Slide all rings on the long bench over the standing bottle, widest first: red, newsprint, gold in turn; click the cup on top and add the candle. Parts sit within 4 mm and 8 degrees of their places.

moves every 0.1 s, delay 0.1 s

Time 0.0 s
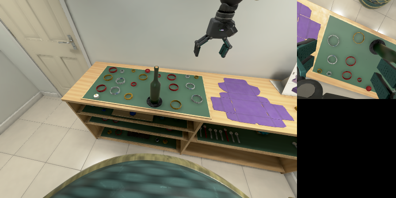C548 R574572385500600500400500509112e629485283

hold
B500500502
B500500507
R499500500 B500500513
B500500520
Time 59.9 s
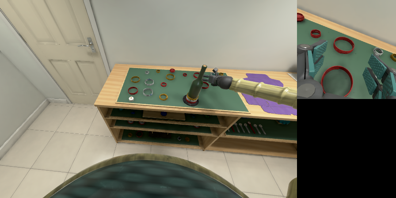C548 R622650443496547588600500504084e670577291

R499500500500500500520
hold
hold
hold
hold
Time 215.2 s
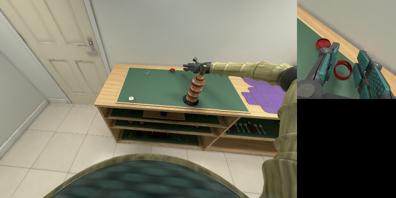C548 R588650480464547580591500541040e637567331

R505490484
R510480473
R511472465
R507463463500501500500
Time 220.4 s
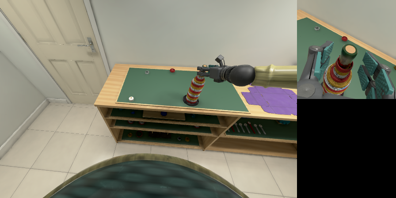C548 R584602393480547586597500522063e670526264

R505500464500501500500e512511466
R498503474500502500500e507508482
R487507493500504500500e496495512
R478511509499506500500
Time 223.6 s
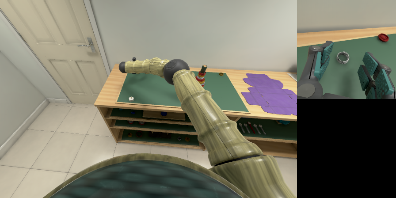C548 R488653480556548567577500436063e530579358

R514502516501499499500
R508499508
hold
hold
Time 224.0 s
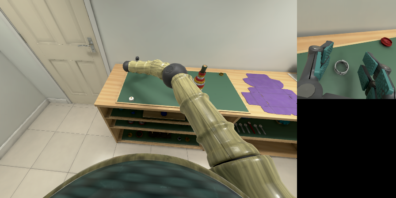C548 R493654486556547568577500436063e530583358

R502499501
hold
R500499500
R500499500
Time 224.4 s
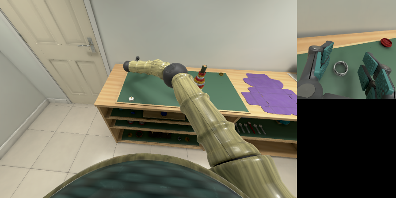C548 R493654486556547568577500437063e530583358

R501499501
hold
hold
hold
R503505504
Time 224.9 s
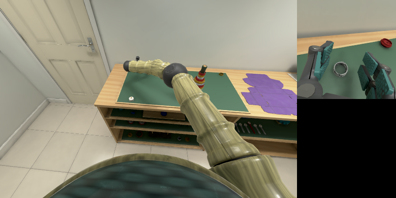C548 R493654486556547568577500437063e530583358

R507511508
R508518510
R507519510
R505518506
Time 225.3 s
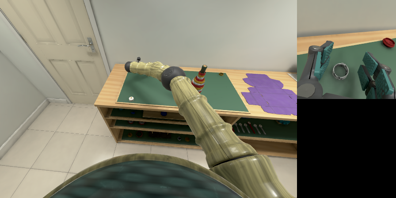C548 R496658489556547568577500437063e528589357

R502514503
hold
R500503499
hold
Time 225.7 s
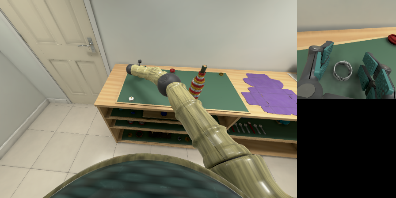C548 R497665491556547568577500437063e525595356

R501500500500500500475
hold
R499500500
hold
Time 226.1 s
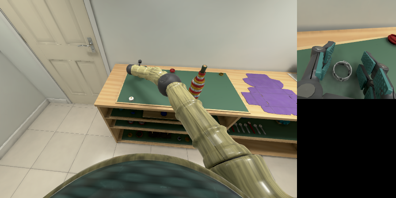C548 R497665491556547568577500437039e525595356

hold
hold
R500498500
R500492500
R500483500
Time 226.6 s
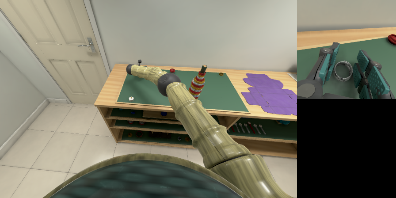C548 R497664491556547568577500437039e524595356

R500474499
R500468499
R500472500
R500481500
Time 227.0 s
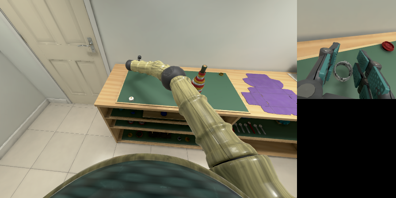C548 R497653491556547568577500437039e528587358

R500492500
hold
R500500500
hold
hold
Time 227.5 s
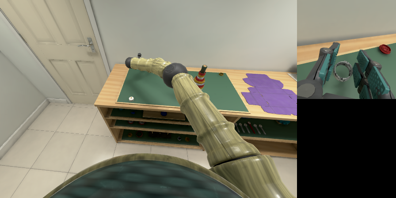C548 R497650491556547568577500437039e530583358

hold
R499500499
hold
R499500499
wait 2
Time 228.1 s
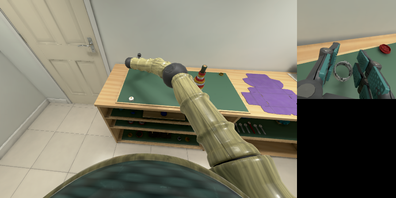C548 R497650491556547568577500437039e530583358

R505495495500499500500
R511489488500497500500
R520481481500494500500
R525477475500492500500
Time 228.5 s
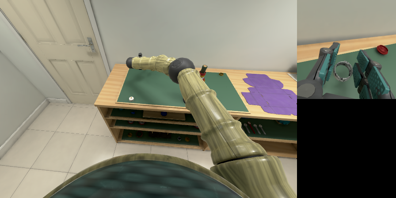C548 R500647487554547570579500439039e536578359

R530473471500491500500
R532470467500491500500e563445491
R534468465499491501500
R534468464499490501500
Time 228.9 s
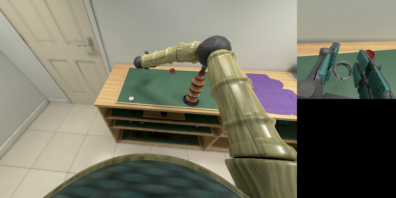C548 R512635474544546577587500450039e562555358

R534469465499490500500
R534469465499490500500
R534469465500490500500
R534468464500490500500
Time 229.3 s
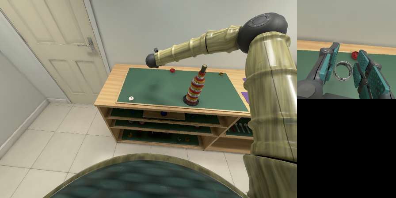C548 R527622459531547583593500464039e588537349

R534469464500490500500
R534469465499490500500
R534469465499490499500
R534468465500490499500
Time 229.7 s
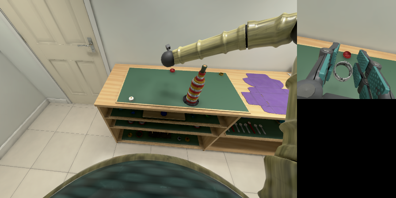C548 R543608442517547587598500481039e618522330

R533468464500490500500e551481450
R534468464500490500500
R534468464500490500500
R534470464500490500500
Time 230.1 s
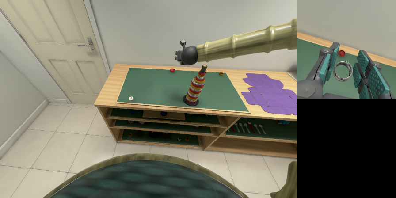C548 R557594427504547588600500495039e640516308

R535473463500489500500
R536477462499489500500
R536482462500489500500
R535489462500489500500
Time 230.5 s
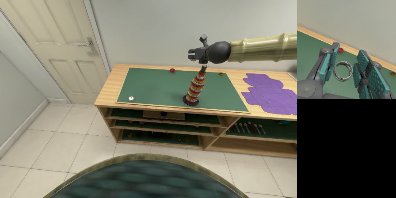C548 R572585411490547588599500511039e659518281

R530497468500491499500
R522501477500493499500
R512505487499496500500
R504505495
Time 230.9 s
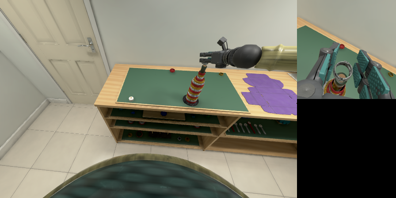C548 R582585401481547586598500521039e668524265

R501504498
hold
hold
R499499501
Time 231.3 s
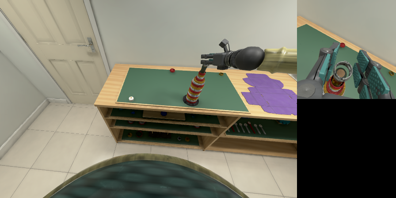C548 R583586400481547586598500522039e670526263

R498500501
hold
hold
hold
hold
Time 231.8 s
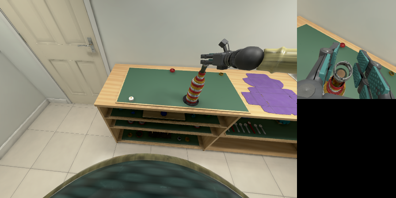C548 R582586400481547586598500522039e670525263

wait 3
R500502500
R499505500
R499506500
R499506500
R499508499
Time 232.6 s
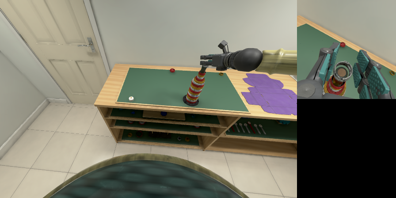C548 R582588400481547586598500522039e670527264

R499510499
R500515500
R500519500
R499518500
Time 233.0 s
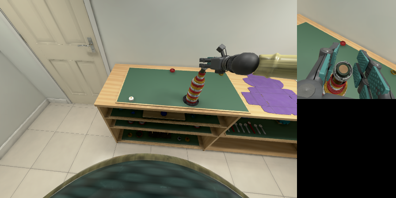C548 R582592400481547586598500522039e671530265

R499513500500499500524
R499506499
R499501499
hold
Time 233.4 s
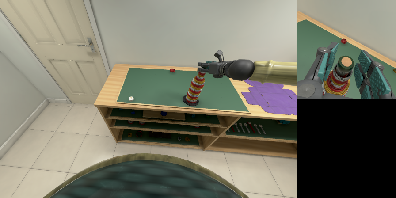C548 R582598400480547586597500522055e672534266

hold
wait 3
R498499500
hold
hold
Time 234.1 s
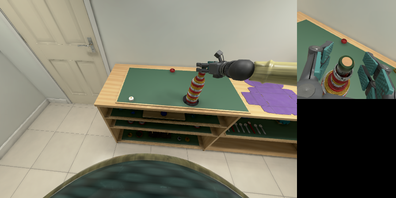C548 R582598400480547586597500522063e672534267

hold
R501499491
R504499481
R508498469
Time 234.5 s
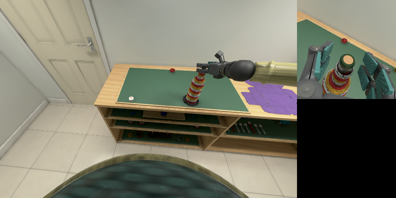C548 R583598397480547586597500523063e672534265

R510498461
R513500464500502500500
R516504476500503500500
R521510497500505500500
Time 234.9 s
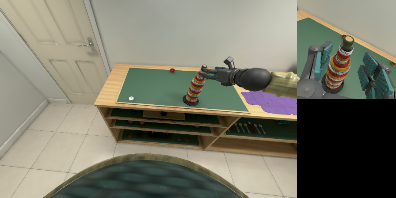C548 R588598382482547586598500521063e680546247

R525515515500507500500
R529519529500509500500
R532520536500511500500
R533521539500511499500
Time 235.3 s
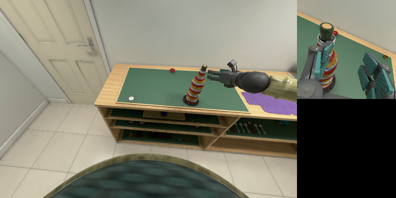C548 R599605390491547588599501510063e680548249

R533521540500511499500
R533521540500511500500
R532520540500511500500
R532521540500511500500
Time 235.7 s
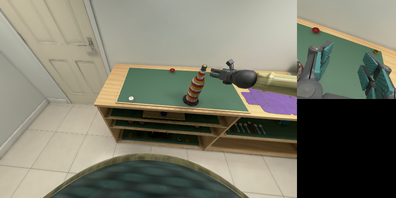C548 R614614407505547588600500494063e677545263

R532520540500511500500
R532521540500511500500
R532520539501511500500
R533521539501511500500
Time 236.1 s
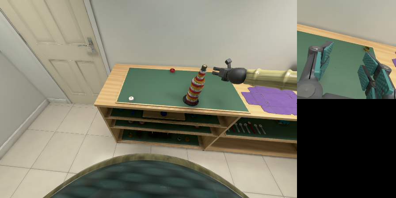C548 R630625426521547586597500476063e670545282

R533520540500511500500
R532521540500511500500
R532521540500511500500
R532521539500511500500
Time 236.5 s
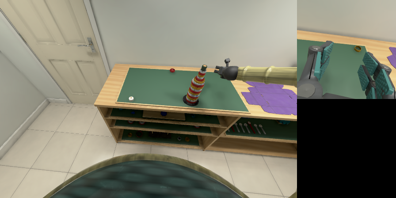C548 R643633441532547582593500463063e664547294

R532520539500511499500
R532520539500511499500
R532520539500511500500
R532520539501511500500
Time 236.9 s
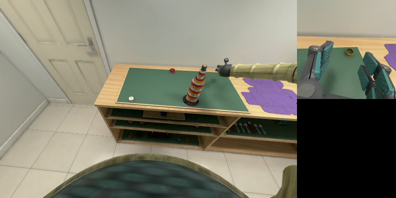C548 R657643458545547576586500449063e654553311

R531520538501511500500
R528518534500510500500
R524515529500508500500
R516510521501506499500
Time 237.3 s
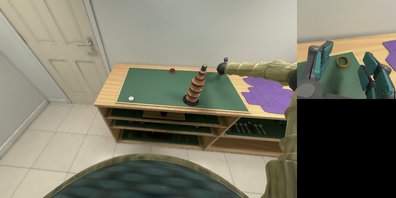C548 R671651474556548568577500437063e640564327

R510506513501504499500
R504501507500502500500
hold
hold
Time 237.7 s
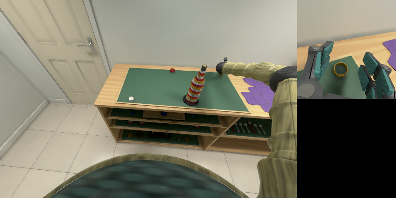C548 R675654479559547565574500433063e633572334

hold
R500499500
hold
R500499500
hold
R500499499
hold
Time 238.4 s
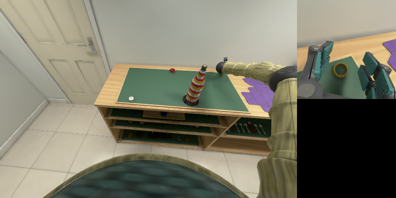C548 R675654479559547565574500433063e633572334

hold
hold
R503504503
R506510507
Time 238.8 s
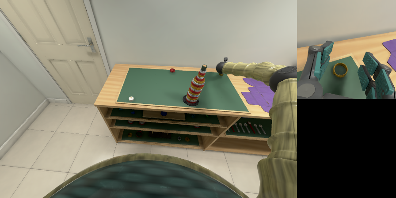C548 R675654479559547565574500433063e633572334

R506518508
R505521507
R504518504
R502512502
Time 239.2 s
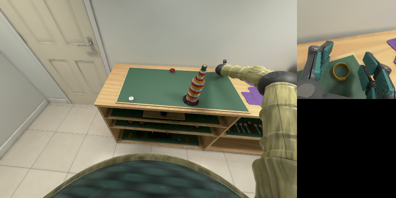C548 R679663482559547565574500433063e628582338

R499506500
R499501500
hold
R499499499500500500475
